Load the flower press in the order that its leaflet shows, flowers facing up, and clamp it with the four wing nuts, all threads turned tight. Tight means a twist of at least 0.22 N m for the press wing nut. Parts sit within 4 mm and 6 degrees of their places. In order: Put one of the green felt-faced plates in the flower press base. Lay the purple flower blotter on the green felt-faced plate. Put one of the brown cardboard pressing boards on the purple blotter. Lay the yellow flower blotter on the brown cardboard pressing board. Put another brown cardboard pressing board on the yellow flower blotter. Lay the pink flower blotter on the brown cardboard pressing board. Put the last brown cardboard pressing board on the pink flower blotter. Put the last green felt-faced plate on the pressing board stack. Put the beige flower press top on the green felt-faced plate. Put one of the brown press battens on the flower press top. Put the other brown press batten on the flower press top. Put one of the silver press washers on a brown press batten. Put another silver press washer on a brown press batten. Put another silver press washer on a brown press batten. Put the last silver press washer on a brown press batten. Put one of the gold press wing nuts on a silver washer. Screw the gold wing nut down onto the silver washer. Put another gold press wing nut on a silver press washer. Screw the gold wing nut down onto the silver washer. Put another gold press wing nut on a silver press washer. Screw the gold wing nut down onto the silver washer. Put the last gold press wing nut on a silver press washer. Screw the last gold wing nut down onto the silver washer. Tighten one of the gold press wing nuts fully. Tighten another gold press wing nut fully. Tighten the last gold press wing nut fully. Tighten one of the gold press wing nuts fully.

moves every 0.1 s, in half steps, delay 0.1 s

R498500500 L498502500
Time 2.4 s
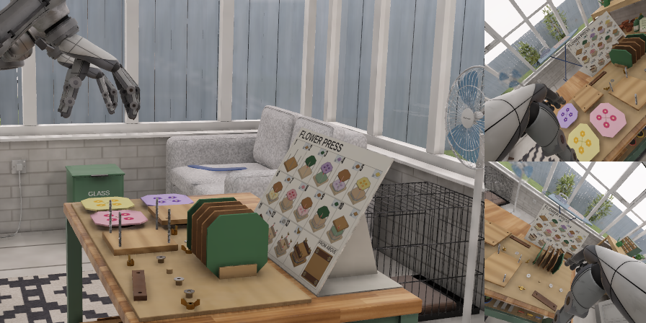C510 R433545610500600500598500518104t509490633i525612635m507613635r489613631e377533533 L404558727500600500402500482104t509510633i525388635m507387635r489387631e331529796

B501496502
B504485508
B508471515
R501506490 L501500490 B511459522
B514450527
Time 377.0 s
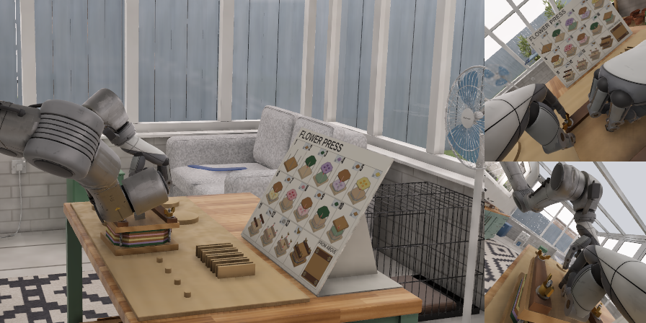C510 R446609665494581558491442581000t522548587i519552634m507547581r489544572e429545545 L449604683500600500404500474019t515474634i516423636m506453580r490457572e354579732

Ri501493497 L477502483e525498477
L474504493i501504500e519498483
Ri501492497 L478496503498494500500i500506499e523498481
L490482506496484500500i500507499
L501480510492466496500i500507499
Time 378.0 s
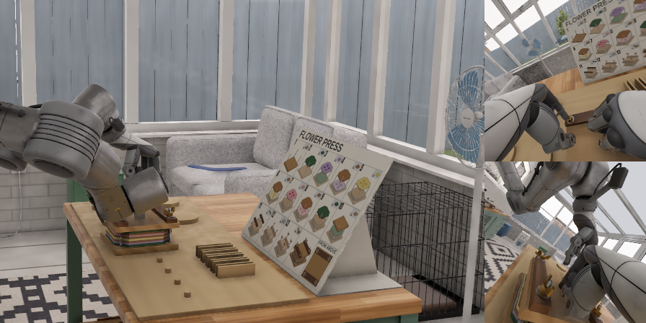C510 R446609665494581558491442581000t522547587i519551634m507547581r489544572e430546545 L447600682512599490436501423017t515474634i517427635m506453580r490457572e357587721

L506504506495438488500e556470453
L508504504497440486500e575386514
Ri501494498 L506504510497438486500e584340530
L503502518497446488500e574366500
L501500512498470494500e553426475
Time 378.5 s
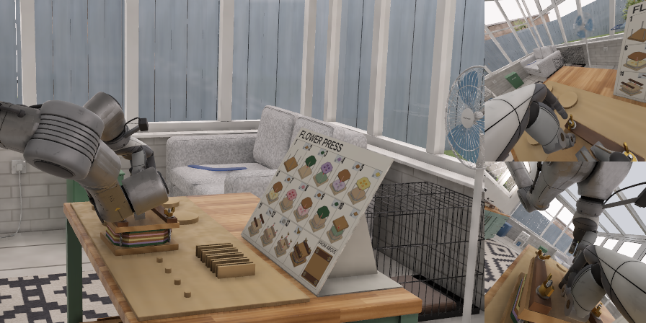C510 R446609665494581558491442581000t522547587i519551634m507547581r489544572e429546545 L449600684530595498488502401018t515474634i516425636m506453580r490457572e369564726

Ri501494498 L500500504498490500500e534472468
hold
Ri501493497 L498504504
hold
Ri501492497
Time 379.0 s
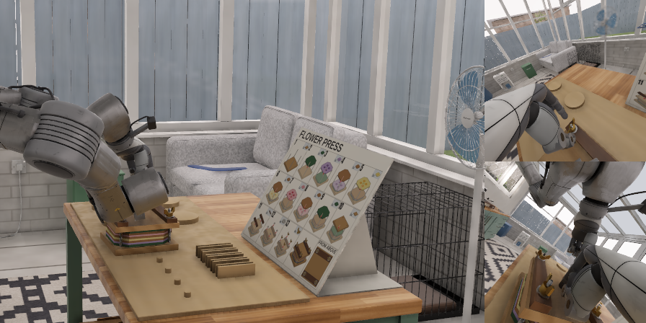C510 R446609665494581558491442581000t522547587i518553635m507547581r489544572e429546545 L450600684531595500497501400018t515474634i516425636m506453580r490457572e370561726

Ri501494498 L500504502
Ri502491497
hold
Ri502490496
Ri501490496
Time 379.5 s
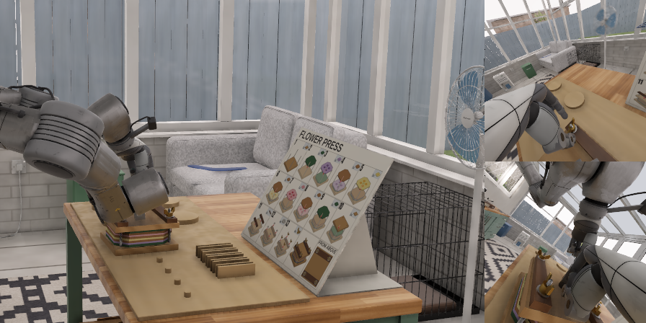C510 R446609665494581558491442581000t522547587i519553635m507547581r489544572e429546545 L450600684531595500497501400018t515474634i516425636m506453580r490457572e370561726

L500504504500498500500
Ri501490496 L502504504500474494500e546454456
Ri502489496 L506504506499444486500e567414441
L506500508499452488500e559428441
L502500506500478496500
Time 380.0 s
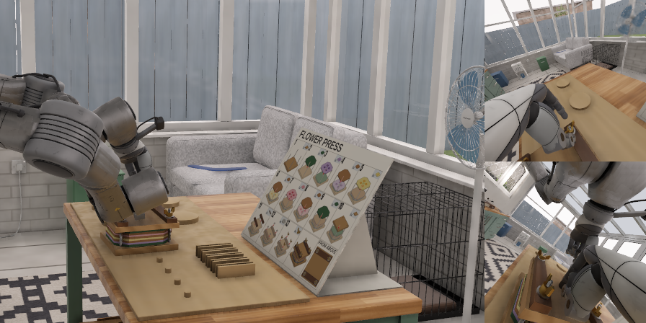C510 R446609665494581558491442581000t522547587i518553635m507547581r489544572e429546545 L451600685537593510524500403018t515474634i516425636m506453580r490457572e376550723

hold
hold
Ri502490496
hold
hold
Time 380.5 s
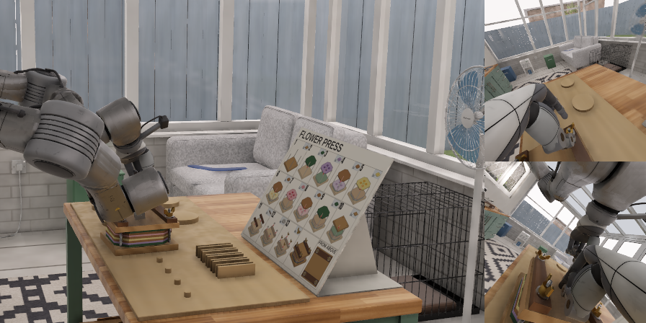C510 R446609665494581558491442581000t522547587i519553635m507547581r489544572e429546545 L451600686536593510527500404018t515474634i516425636m506453580r490457572e376549722

Ri501489495 L500504500
hold
Ri502488495 L498502500
Ri502488495
hold
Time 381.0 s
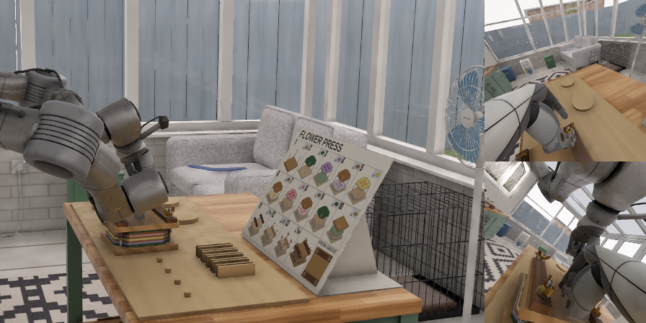C510 R446609665494581558491442581000t522547587i518553635m507547581r489544572e429546545 L451600685536593510527500404018t515474634i516425636m506453580r490457572e377550722

L498508504t500497500i500505500
Ri502487495 L498516504t501494500i500507500
L498524504i501507500
L500524504t501495500i501507500
L500520504t501496500i501507500
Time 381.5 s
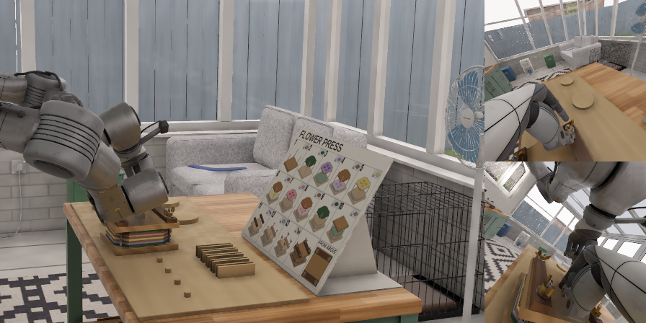C510 R446609665494581558491442581000t522547587i519551634m507547581r489544572e429546545 L451604685536593510527500404008t516468634i517433636m506453580r490457572e376552722

Ri502489496 L498514502t501496500i501507499
L498510502t501496500i501507499
Ri502490496 Lt501496500i500502499
Ri501491496 Lt501491497i501511496m500500499r500500499
R498522500 Lt502479492i504524490m500500497r500500497
L498506502498508500500t504468485i507535482
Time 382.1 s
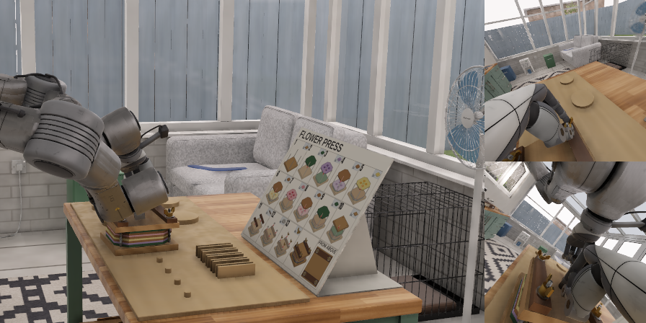C510 R446609665494581558491442581000t522547587i519550634m507547581r489544572e430546545 L451605686536593510527500404001t516463634i517438636m506453579r490456570e376553721

L498504504500526500500t503468485m500500497r500500497
L500504506500540504500t503468485i507534482m500500497r500500497e504472504
Ri501492497 L502502506499546514500t503468485m500500497r500500497
L504502506499548522500t503468485m500500497r500500497
Ri501492497 L504502504501548524500t503470486i507533483m500500497r500500497
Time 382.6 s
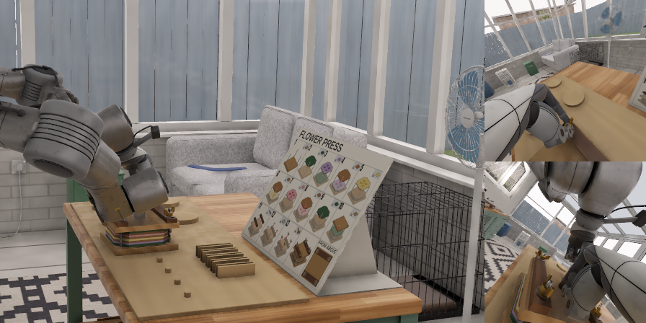C510 R446609665494581558491442581000t522547587i519551634m507547581r489544572e429546545 L451605686529596498492501400000t517462634i517439635m507453574r490456565e373547729

L504502504503546524500t502477491i505525488m500500497r500499497
L504502504505546526500t500485495i503519493m500500497r500499497
L502502502505540522500t501481493i504522491m500500497r500499497e525474473
L500502502502522510500t502477491i505525489m500500497
L496504504500506502500t502474489i506529486m500500497r499499499
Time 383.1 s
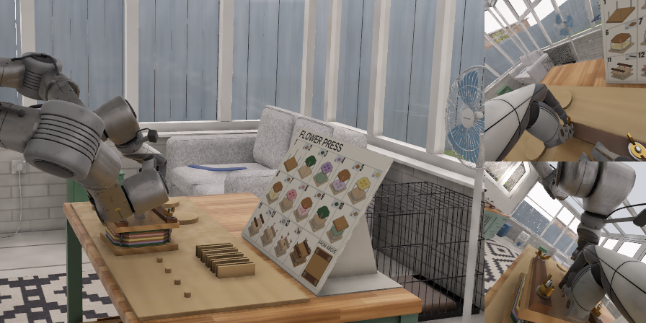C510 R446609665494581558491442581000t522547587i519552634m507547581r489544572e429546545 L452605685509600496458500409001t516462634i517438636m507452570r490455561e372540731

Ri501492496 L496504504t502471488i506532484m500499498r499498499
Lt503468485i507535481
L498504504502508504500t503468485
Ri501494498 L500504502507532512500t503468485
Ri500495498 L502504502509542516500t503468486e521478475
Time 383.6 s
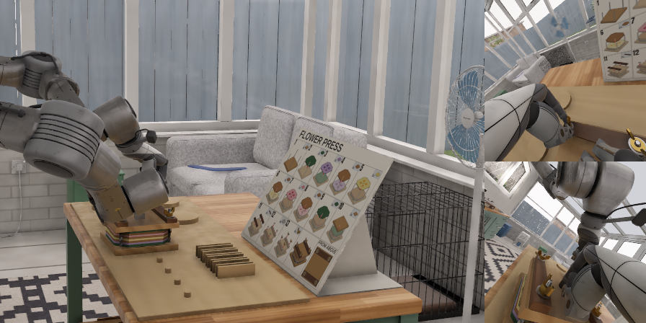C510 R446609665494581558491442581000t522547587i518553635m507547581r489544572e429546545 L452605685504600498449501414001t516462634i517438636m507451568r489453560e372539732

Ri502489496 L500504504504528510500t503468485
Ri501492497 L500504502t503468485
Lt503468485
Ri501491496 Lt502468485
L500504502498512500500t502468485
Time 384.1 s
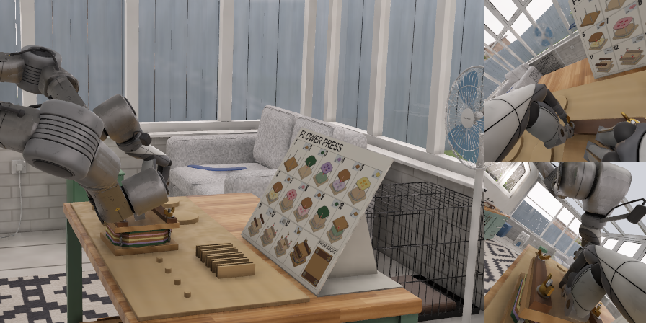C510 R446609664494581558491442581000t522547587i518553635m507547581r489544572e429546545 L452605686500600500439500421001t516462634i517438636m507451568r489453560e372537732

Ri501491497 L500504504500534500500t502468485
Ri501492498 L500504504500546500500t502469486
Ri501491497 L500504504498532500500t504467485i508538481e508490492
Ri502487495 Lt503469486i508540480
Lt503470486
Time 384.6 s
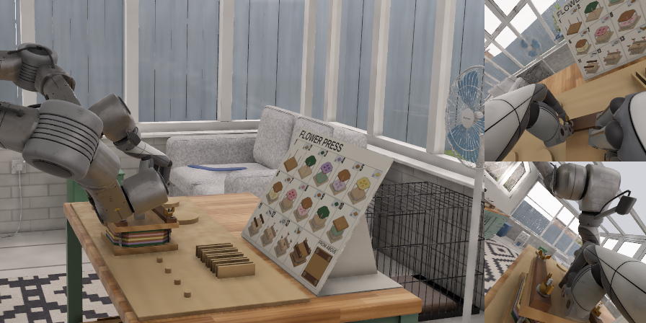C510 R446609665494581558491442581000t522547587i518553635m507547581r489544572e429546545 L452605685500600500425500434000t517459633i516433637m507451568r489453560e369536736

Lt504470486
Lt503472487i508538482r500500501
L502504508t501485494i505525490m500500502r501502504
Ri502488495 Lt498505500i501503497m500500506r500501505
Lt497514501i500493498m500501507r500503508
Ri502487495 Lt497516501i500492498r500501506
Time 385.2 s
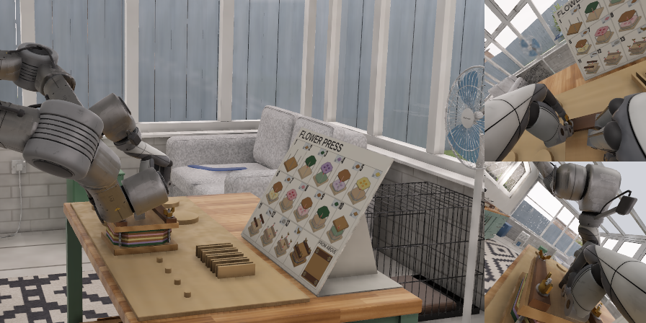C510 R446609665494581558491442581000t522548587i518553635m507547581r489544572e429546545 L452605685500600500424500435005t517462633i516429636m507452573r489455566e369536736

Lt497517501i500494499r500501505
Lt498512501m500500502r500500503
Ri503487494 Lt499503500i500500501m500500502
Lt500497500m500500502
Lt501495500i500502500m500500502
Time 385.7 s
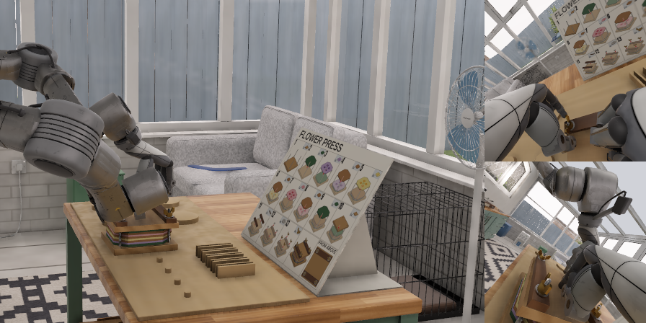C510 R446609665494581558491442581000t522548587i524553635m507547581r489544572e430545545 L452605686500600500422500437023t514477634i516423636m507452577r489456571e368536737

Ri497486494 Lm500500502
Ri495486494 Lm500500502
Lm500500502
Ri494487494
L498496502
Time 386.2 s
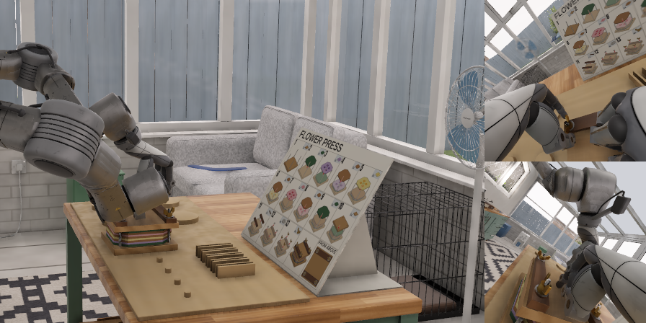C510 R446609665494581558492442581000t522548587i524551635m507547581r489544572e429545545 L452605686500600500422500437019t515474634i516425635m507453580r489456571e368536737

L498480502500504500500
L490470502500516500500
L472480503500540500500
L456494502500562500500e475480527
L446502501500576500500e466478534
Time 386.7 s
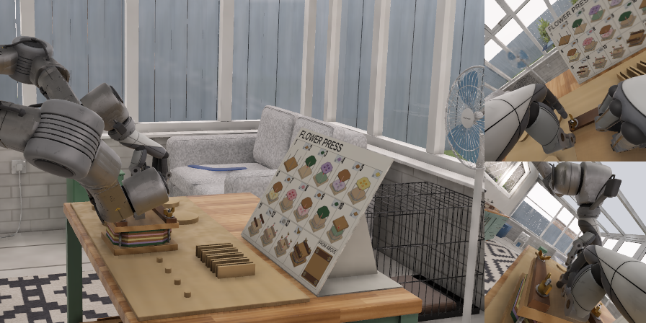C510 R446609665493581558491442581000t522548587i524551635m507547581r489544572e430546545 L446600685500600501408500461019t515474634i516425635m507453580r489456571e360531744

L444502501498580500500e462478534
Re497496488 L444502501498580500500e465472526
L444506499498582500500e475468515
L444506499498582500500e484456507
L448504501496578502500e498442496
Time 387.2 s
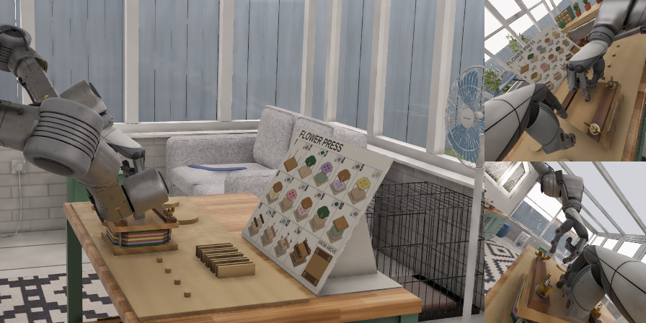C510 R446609665493581558492442581000t522548587i524551635m507547581r489544572e430545545 L431600684501600501406500535019t515474634i516425635m507453580r489456571e344523756

L452504500496570502500e515432483
L462510500498556502500
L478520503500534500500
Ri497488495 L496526502498514502500
L514518497498504502500
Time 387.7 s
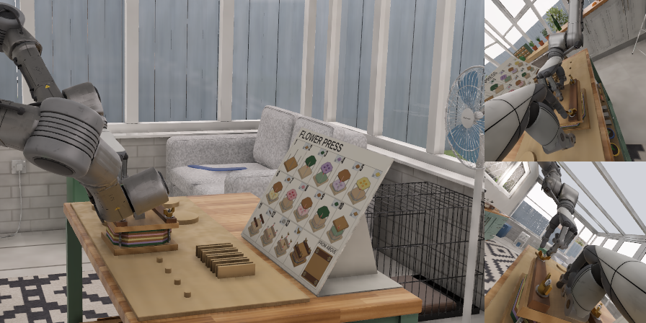C510 R445609665493581558491442581000t522547587i523551634m507547581r489544572e430545545 L423603683501600500429501570019t515474634i516425635m507453580r489456571e343513755

L522508491
L521506485
L513506479i499493502
L501504476i499490502
L489504475i499489502
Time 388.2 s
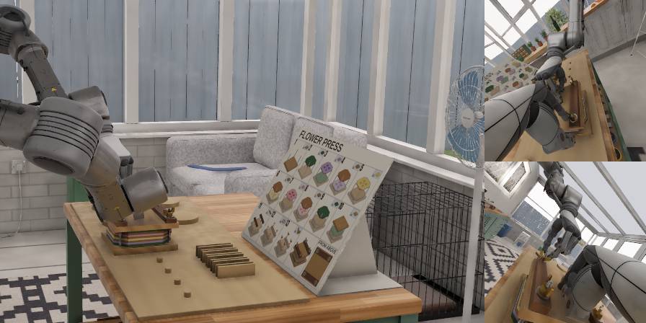C510 R445609665493581558491442581000t522547587i520549634m507547581r489544572e430545545 L427604679500600500429500570016t515474634i516430635m507453580r489456571e347515753

Ri500491496 L477504479i499490501
L471504485i500493501
L468504496
L472500503500504500500i501504500
L488484507500512500500i501507500
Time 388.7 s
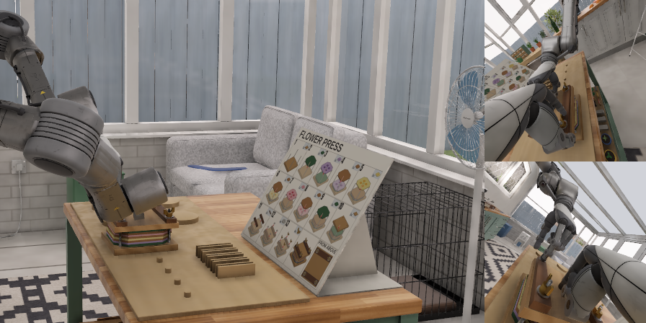C510 R445609665494581558491442581000t522547587i519549634m507547581r489544572e430545545 L420603676501600500430500571022t515474634i516418636m507453580r489456571e344517756

L504478504500524502500i500506499
L516486501500536502500i500504499e565424441
Ri501491496 L522496501502542502500i500503499e564474451
Ri501491496 L522500501502548502500e551536473
Ri501492496 L524502501500562502500i500501500
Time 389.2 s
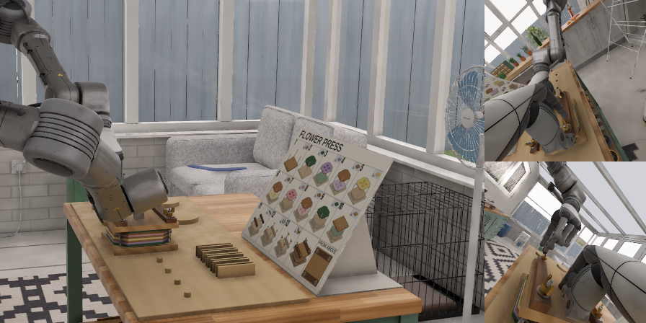C510 R445609665494581558491442581000t522547587i519550634m507547581r489544572e430545545 L424600676501600501457499590019t515474634i516425635m507453580r489456571e350511751

Ri500494497 L524502499498568502500
L516502497498546502500
Ri500493496 L506502500
Ri500493497
hold
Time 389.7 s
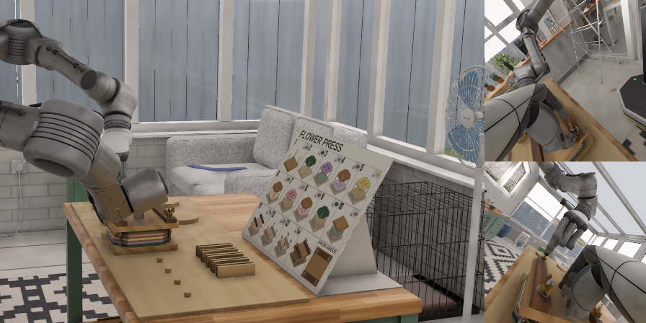C510 R445609665493581558491442581000t522547587i518552634m507547581r489544572e430545545 L427600675500600500488500599019t515474634i516425635m507453580r489456571e355521749

hold
Ri500491497
L502504506
Ri501491496
Ri500492497
Ri500493497
